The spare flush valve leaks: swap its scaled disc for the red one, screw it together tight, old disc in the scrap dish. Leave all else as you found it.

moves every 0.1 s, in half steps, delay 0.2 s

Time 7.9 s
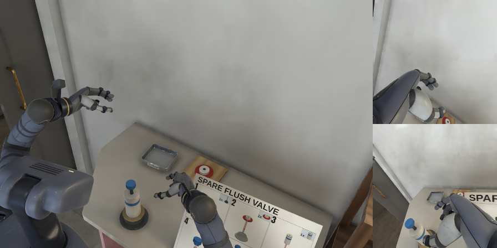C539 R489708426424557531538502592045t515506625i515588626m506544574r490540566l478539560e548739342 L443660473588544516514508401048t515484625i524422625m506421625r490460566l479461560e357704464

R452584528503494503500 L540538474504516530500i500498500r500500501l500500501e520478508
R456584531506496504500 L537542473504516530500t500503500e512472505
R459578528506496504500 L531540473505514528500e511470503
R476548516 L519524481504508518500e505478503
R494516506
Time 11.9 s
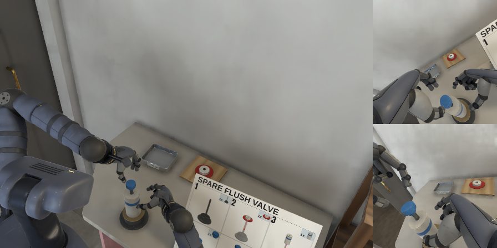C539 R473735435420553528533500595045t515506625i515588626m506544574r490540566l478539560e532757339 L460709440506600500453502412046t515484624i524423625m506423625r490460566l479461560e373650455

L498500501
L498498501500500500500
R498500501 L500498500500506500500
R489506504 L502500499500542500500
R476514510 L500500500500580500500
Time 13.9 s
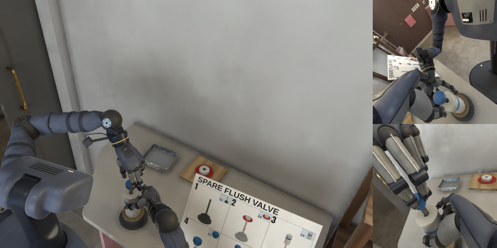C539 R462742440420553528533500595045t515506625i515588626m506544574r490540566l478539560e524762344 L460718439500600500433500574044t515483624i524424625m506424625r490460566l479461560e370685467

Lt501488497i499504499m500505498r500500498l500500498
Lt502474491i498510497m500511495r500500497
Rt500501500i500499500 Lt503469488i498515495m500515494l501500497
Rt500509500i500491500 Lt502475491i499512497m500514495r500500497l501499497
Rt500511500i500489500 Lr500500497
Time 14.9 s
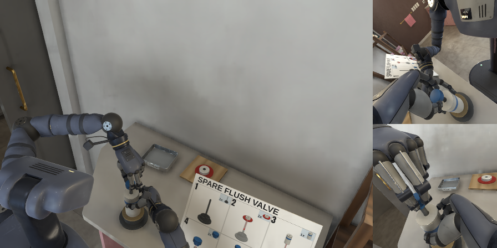C539 R462742440420553528533500595035t515512625i515579626m506544574r490540566l478539560e524762343 L460720440500600500433500574025t516472624i524432625m506431625r490460560l479460554e369687468

Rm500500497r500500497l501500497 Lr500499498l500499498
Rt504546484i505456483m500500497r500500497
Rt504545484m500500497r500500497l501500498
Rt504543486i502458484m500500497r500500497l500500498 Lr499499499l500499499
Rt504539488i503461487m500500497l500500498
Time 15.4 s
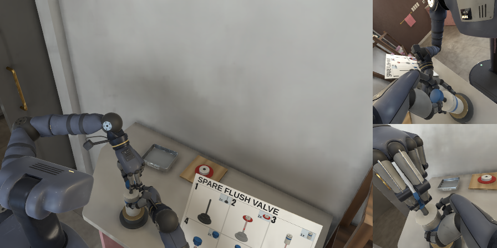C539 R462742440420553528533500595031t515515625i517578626m506544569r490540561l479539555e524762343 L460720439500600500433500574025t515472623i524432625m506431625r490459557l479459552e369687468

R500502500t504533491i502466490m500500497r500501497l500500498 L500502500
R500504500t503529493i498471492m500500497l500501498 L500504500t502474490i498512496m500514495r500499499
R498508501500500500500m500500497 L500510500t503470487i498514495m500516493
R500516500t503527494i501473493m500501498r499501499 L500514500t504466484i498516494m500518492r500499499
R500522500t502524495i502477495l500501499 L499514498500482500500t505463482i498516494m499519492
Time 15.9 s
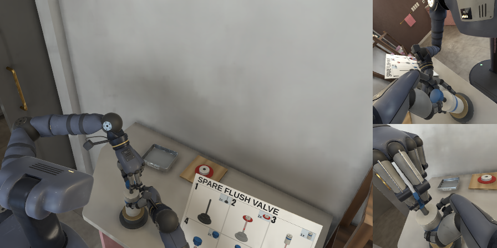C539 R462742440420553528533500595032t516514625i515578625m506544565r490541558l479540552e524762343 L460720440500600500433500574025t515472623i524433625m506431625r490458556l478458551e370687468

R500526500 L501512497500454500500i497516495m499518493e465486490
R500524500t499528494i503473493r500501499l500501499 L501512497500440500500i497515496
Rt497535491i504466490 L502512499498436501500i497513496
Rt497540488i505459486r500502499 L503510503498428501500t513463483
R499520503t497544485i505456483 L505510503498418501500t515465485i498511496m499518493
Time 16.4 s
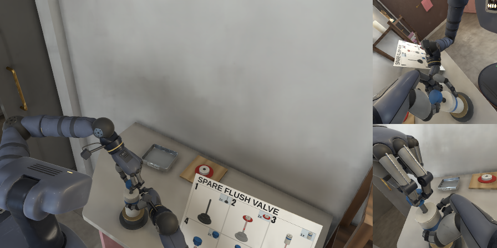C539 R462743439420552529533498595032t521515624i515578625m506545563r490542557l478541551e524763341 L460721439501600501412500548024t508472622i524436624m506431624r490457556l478458551e364684466

Ri505456483 L503512503500412500500t515467487i498510497m499517494
L503512501498412501500t511468487m500516495
Rt496543486i503457484 L504512499498412501500i498513496
Rt498541487i504459486 L504512499499408503500t505468487i498514496
Rt498537489i503463488 L504512499499400503500t505467486i498515495m501516494
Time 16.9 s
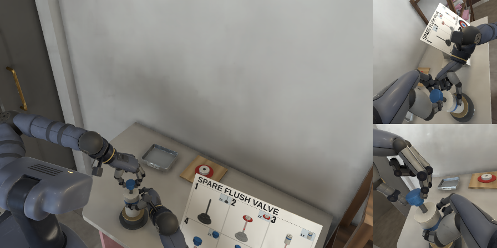C539 R462743439419552529533499594031t521515624i516578625m506545563r490543556l478541551e524763341 L460721439501600500403501474024t516472623i523433624m505432624r490457556l478458551e361678464

Rt497534491i502466490 L504512501498396501500
Rt497533492i503467491 L504512501498394501500e620450493
Rt497531492i505470492 L504512501499392503500t505466485m500517493e623440479
Rt496530493i502471492 L504512501499392504500i498516495e614414455
Ri501471493 L503512503499390503500e599394428
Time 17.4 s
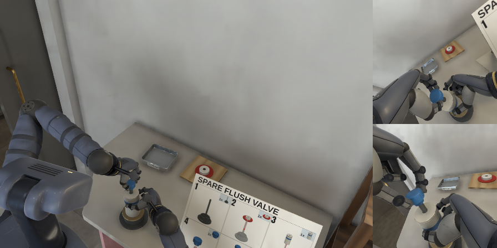C539 R462744439420552528533499595032t522515624i517578625m506545563r490543556l478541551e524763341 L461721439501600500465500406025t516472623i523433624m506431624r490457556l478458551e384666464

Rt496532492i502468491 L501512504501390502500t505465484i498517495m499518493e587402417
Rt496534492i503467491 L501512504499390503500t505464484e577432427
Ri504466490 L502510506498390501500t504466485e563474454
R499512503t497535491i504465490 L500506506498418501500t502483495i498508498m501509498e540498481
R499504503 L499500504498464501500t500501500i499500500m501500500
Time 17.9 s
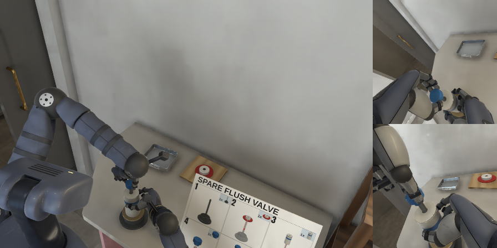C539 R462744439419552529533499595032t522515624i515578625m506545563r490543556l478541551e524763341 L461721439500600501562500421024t517471623i524433624m505431624r490457556l478458551e408642447

R497500503t497536490i503464489 L499498503t500502500i500499500m501498500
Rt497537489 L497496499500502500500t500502500i500497500m500497500
Lt500503500i500496500m500496500
R500502500 L499498498t500510500i500492500m500492500r500501502l500501502
Lt499509501i500491501r500501504l501502503
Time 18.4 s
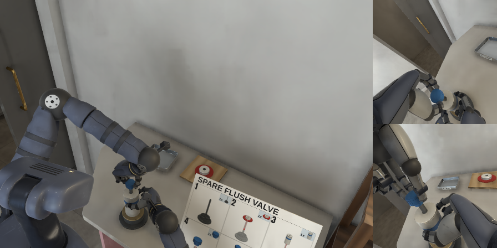C539 R462743440420553528533500595032t521515624i517578625m506545563r490543556l478541551e524763342 L461720440500600501579500439030t516474623i524429625m506428624r490457556l478458551e412641444

Rt499537489i502463488 Li500495501m501497501r500503505l501502505
Rt499536490i502464489 Li500500501r500501506l500501503
L500500500500528500500i500502500
Rt500532492i505468492 L497500499500572500500r500500504l500500502
Rt500530493i505471493 L497500499500598500500
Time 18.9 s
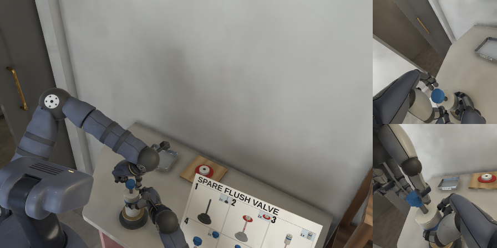C539 R462743440420553528533500595032t519515624i513578625m506545563r490543556l478541551e524763343 L461720440500600500577500437047t516484624i524422626m506422625r490460562l478460556e412641444

Rt500527494i505473494 L496500501500606500500r500500502
Rt500526494i504474494 L497500503500610500500l500500502e413512529
Rt499526495 L496502501500610500500r500500501
Rt499530493i503470492 L496502501500610500500e387540535
Rt500534491i504466490 L496500501500610500500l501500501
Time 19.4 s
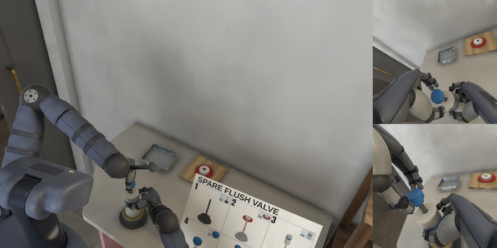C539 R462743440420553528533500595032t520515624i516578625m506545563r490543556l478541551e524763342 L461720440500600500494500400046t515484624i524423625m507423625r490460565l478461558e396642450

Rt500536490i504465489 L497500503500604500500
Rt500537489i504463488 L499500503497596499500e401566518
Rt500538489 L499502503497590499500t500499500i500501500m500501500
R500504500 L499502503499584498500t500491499i499505499m500504499r500500499l500500499
Rt501537490i505464489 L501500502500580500500t500498500i500501500m500501500r499500500l500501500
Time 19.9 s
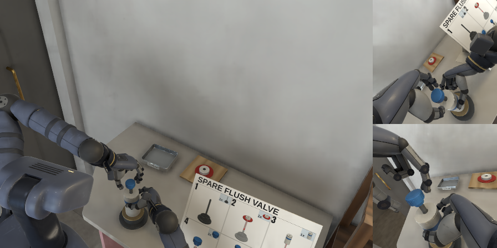C539 R462743440420553528533500595032t520515624i515578625m506545563r490543556l478541551e524763342 L460720440500600500414500449046t515484624i524423625m507423625r490460566l479461559e367656458

Rt500535490i504466490 L503500503498580501500t500489499i499506500m500505499r500500498l500500499
Rt500534491i503467491 L503502503498582501500t499503501i500498501m500499501r500500501l500500501e502570525
Rt500533492i502468491 L501502504498584501500i500499500e517586532
Rt500532492i504469492 L499502504498594501500r500500501e540586533
Rt500530493i504471493 L501500502500602500500t500497500i500504500m500503500
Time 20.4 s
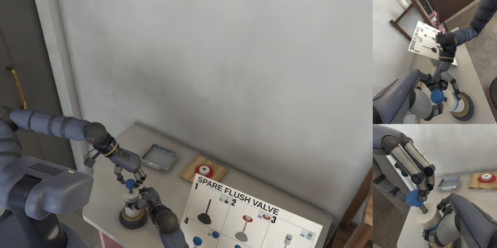C539 R462743440420553528533500595032t520515624i514578625m506545563r490543556l478541551e524763343 L460720440500600501403499524036t515477624i523427626m507426625r490460566l479461559e359672462

Rt500529493 L502500499499574498500t500494500i500505500m500506500
Ri504472493 L502500499500534500500t500493500i500505500
L500502500500508500500t500499500i500502500m500502500
L500500500500494500500t501493498i500504499m500503498r500500499l500500499
Rt500530493i504470493 L500500500501460502500t502484495i499508498m499508497r500500497l500500497
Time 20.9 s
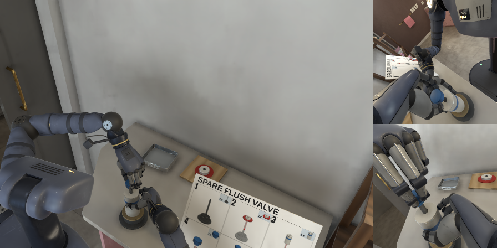C539 R462743440420553528533500595032t520515624i514578625m506545563r490543556l478541551e524763342 L460720440500600501435500576031t515475625i524430626m506429626r490460566l479461560e369685467

Rt500531492i504469492 L498500501501422502500t503475492i499512497m499512496l501500497
L498498501499406498500t503474491i498514496m499513495r500500497e444464478
L498498501499410498500r500500497l501499498
L500498500500414500500t502477492l501499498
L502498499500414500500t502478493i499513497m500512496r500500497l500500498
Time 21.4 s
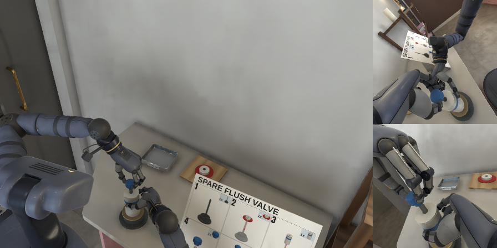C539 R462743440420553528533500595032t520515624i514578625m506545563r490543556l478541551e524763342 L460720440500600500404500529026t515472624i524432625m506430625r490460563l479461557e361681465

L502498499500414500500t501480493i499512497m500511496r500500497l500500498e520458496
L499500498500412500500t501483495i499510498m500509497l500500498e541444495
L500500500500408500500t501485496i498508498m500507498r500499497l500499498e563434494
L502498499500402500500t501488497i499507498l500499498
Rt499530493i504470493 L502500499500396500500t501490497i499507498m500506498e606436491
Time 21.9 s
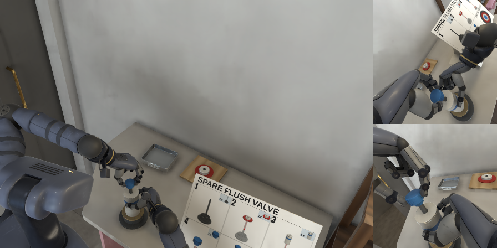C539 R462743440420553528533500595032t521515624i514578625m506545563r490543556l478541551e524763342 L460720440500600500413500450026t515472624i524432625m506430625r490460559l479460553e363670462

L503500501500392500500i499506498r500499499l500499499
L501500502501388502500t501489497l500499499e618448474
L500500500501388502500t501484495i498508498m500508497r500499499e610448462
L499498498501390502500t501478493i498511497m500510496r499499499e593428438
L500498500500390500500t502476492i498512497m499512496e578422424
